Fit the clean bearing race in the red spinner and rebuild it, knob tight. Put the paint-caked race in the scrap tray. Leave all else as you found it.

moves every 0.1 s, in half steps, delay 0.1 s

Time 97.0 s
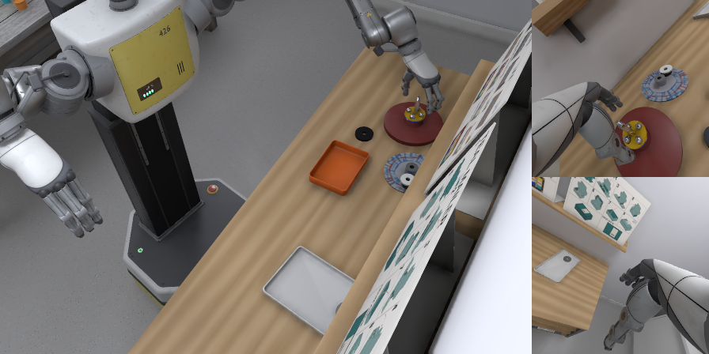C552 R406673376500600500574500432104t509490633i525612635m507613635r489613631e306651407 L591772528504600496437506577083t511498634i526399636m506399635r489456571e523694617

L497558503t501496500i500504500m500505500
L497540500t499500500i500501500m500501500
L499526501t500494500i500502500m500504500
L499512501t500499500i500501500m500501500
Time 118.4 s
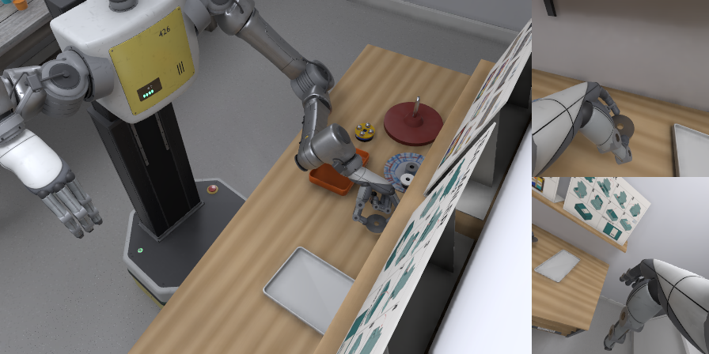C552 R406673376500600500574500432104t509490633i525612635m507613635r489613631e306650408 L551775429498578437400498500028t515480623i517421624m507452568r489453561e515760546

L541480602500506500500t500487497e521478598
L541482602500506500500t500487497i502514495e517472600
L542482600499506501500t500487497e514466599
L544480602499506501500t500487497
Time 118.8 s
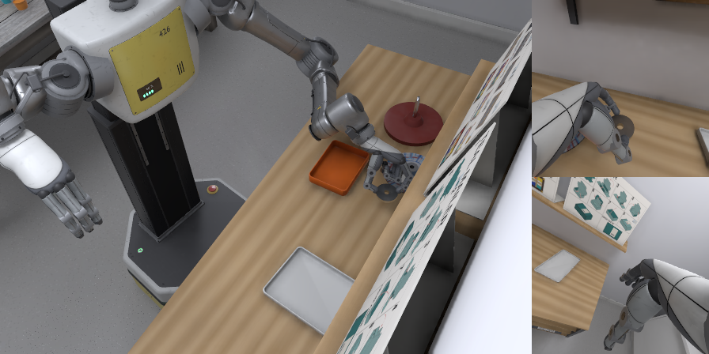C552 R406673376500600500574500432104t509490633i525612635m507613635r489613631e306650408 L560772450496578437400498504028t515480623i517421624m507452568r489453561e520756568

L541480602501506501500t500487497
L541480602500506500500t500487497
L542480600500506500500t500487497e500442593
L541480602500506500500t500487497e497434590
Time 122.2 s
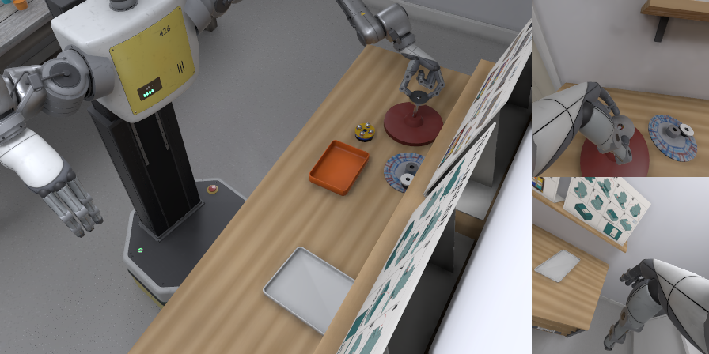C552 R406673376500600500574500432104t509490633i525612635m507613635r489613631e307651407 L592766527486578439402497519028t514481623i517421623m507452568r489453561e514705626

L499508501t499486497
L499504501t499485497
Lt499485497
Lt499485497
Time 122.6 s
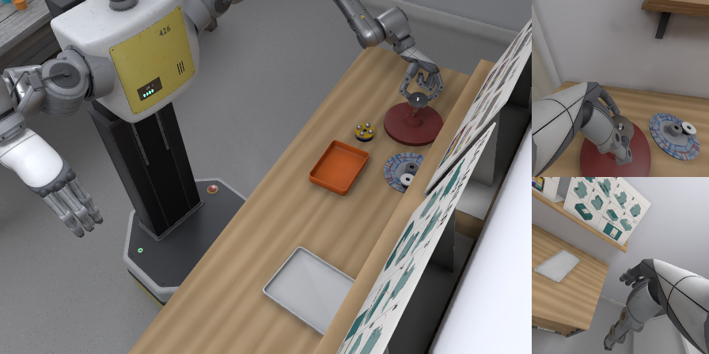C552 R406673376500600500574500432104t509490633i525612635m507613635r489613631e307651407 L592768527486578439402497519028t514481623i517422623m507452568r489453561e514707626

Lt499485497
L497506500t499485497
L497520500t499485497
L499534501t498485497
L499540499t498485497
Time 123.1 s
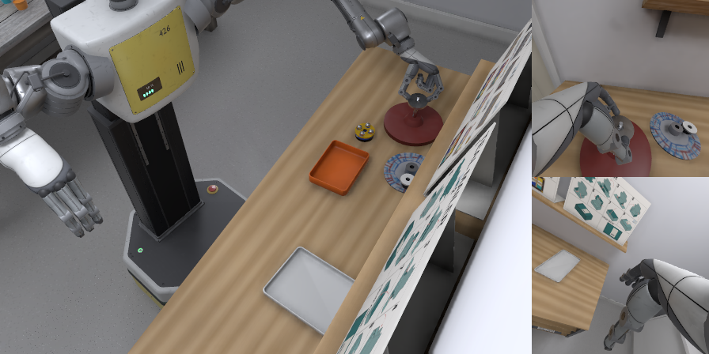C552 R406673376500600500574500432104t509490633i525612635m507613635r489613631e307651407 L592770528486578439402497519028t514481623i517422623m507452568r489453561e514709625

L497542500t498485497
L497540500t498485497
L501538501500500500500t501485496i500505500
L503532500t501484496i500503501
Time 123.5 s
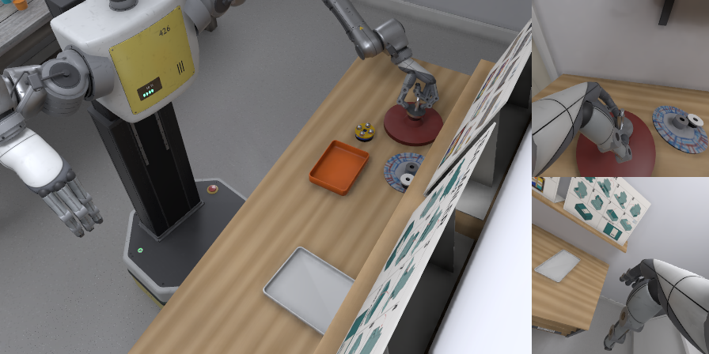C552 R406673376500600500574500432104t509490633i525612635m507613635r489613631e307651407 L591778527485578439402497520021t515479623i519432619m507452568r489453561e513716624

L506520500t501495499i498491504m500501509r500502508
Lt501494499
L504500502t501493499r500501507
Lt502491498m500500505r500501505
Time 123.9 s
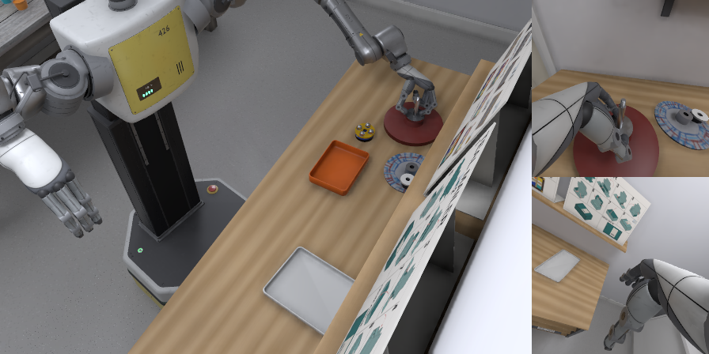C552 R406673376500600500574500432104t509490633i525612635m507613635r489613631e307651407 L591784527485578439402497520022t515479623i518428623m507453575r489455566e513720623

L499498501t502489498
Lt502488498
Lt502488498i499498502
Lt502488497
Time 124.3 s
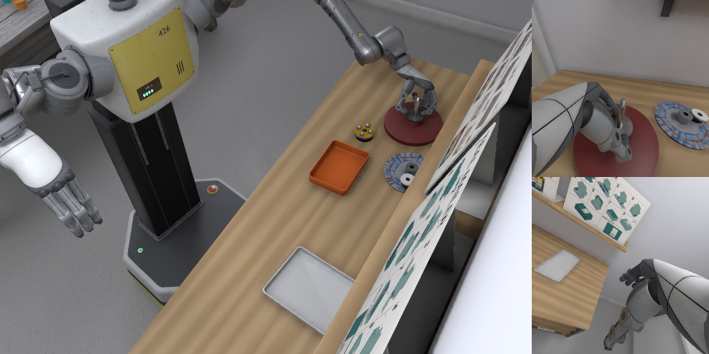C552 R406673376500600500574500432104t509490633i525612635m507613635r489613631e307651407 L591784527485578439402497520023t515478623i517426623m507453580r489456571e513720623

Lt503487497
L500500500t503486496
hold
Lt503485496i500499501
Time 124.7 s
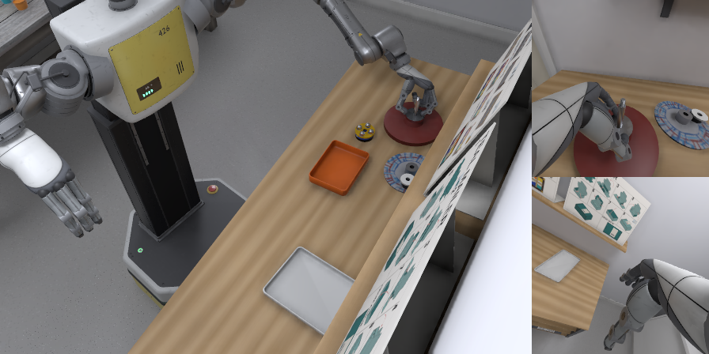C552 R406673376500600500574500432104t509490633i525612635m507613635r489613631e307651407 L591783527486578439402497520022t515478623i517425624m507453580r489456571e512720623

L501500501t503485496
Lt503484496
Lt502489496i499494501
Lt501493496i498490500
Lt501497501i498484504
Lt499502505i498483507
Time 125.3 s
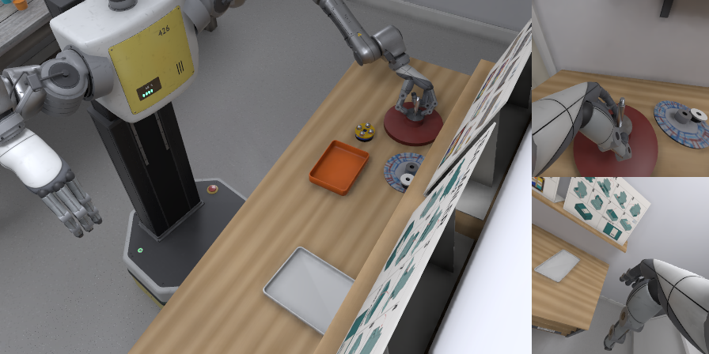C552 R406673376500600500574500432104t509490633i525612635m507613635r489613631e307651407 L591783527486578439402497520023t515476622i517421623m507453580r489456571e512720623

Lt499506506i499485507
Lt498509505i500496504
Lt498512502i501503501
Lt498511500i500505500
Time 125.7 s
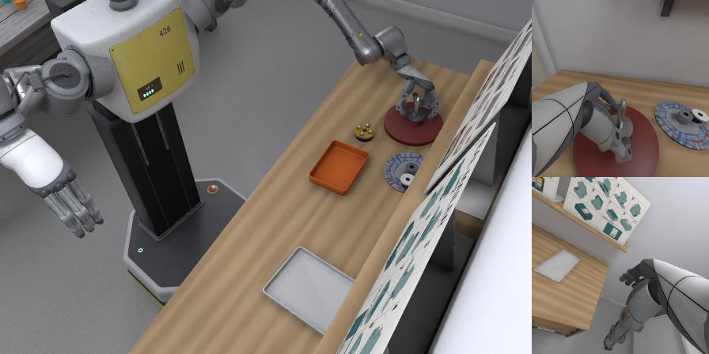C552 R406673376500600500574500432104t509490633i525612635m507613635r489613631e307651407 L591784527485578439402497520037t514482628i516405631m507453580r489456571e513720623

L499496501t499505500i500504499
L500494500t500500501
L500482500t500497501
L500462500
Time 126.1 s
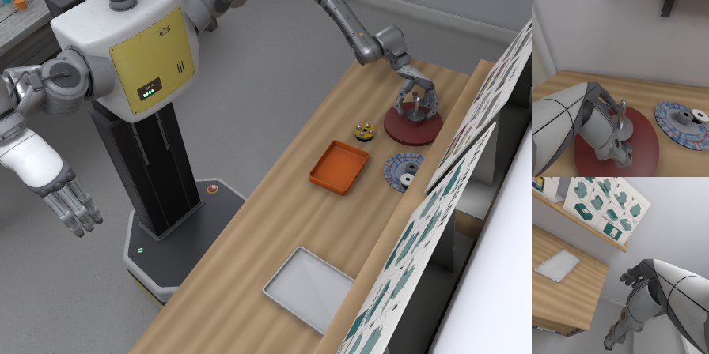C552 R406673376500600500574500432104t509490633i525612635m507613635r489613631e307651407 L592783527485578439402497520042t512490629i516410630m507453580r489456571e513720623

L499436501
L497412500
L489402500
L470406498500498500500
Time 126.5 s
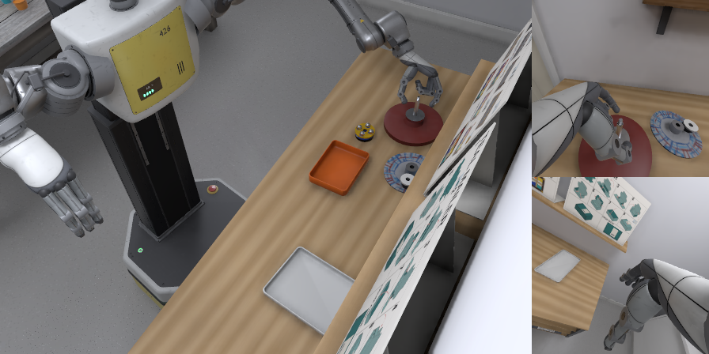C552 R406673376500600500574500432104t509490633i525612635m507613635r489613631e307651407 L592771527486578439402497519040t513488629i516410630m507453580r489456571e514711625

L442438494499494501500
L411486490500488503500
L398526491500486500500
L403552493499488499500
